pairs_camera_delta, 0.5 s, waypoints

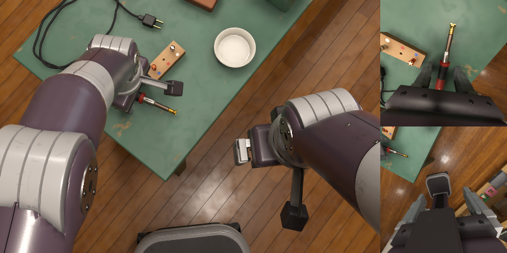R 123 37 622, 0 16 99, 99 -10 2, 94. L -112 -62 831, -1 15 99, -41 90 -14, 52. Camera 824, 0 -16 -99

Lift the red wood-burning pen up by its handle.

R: position x=+0 y=+0 z=+0 | L: position x=-1 y=+1 z=+1 rotation rx=-0.1 ry=+0.5 rz=-0.1 grip=-52
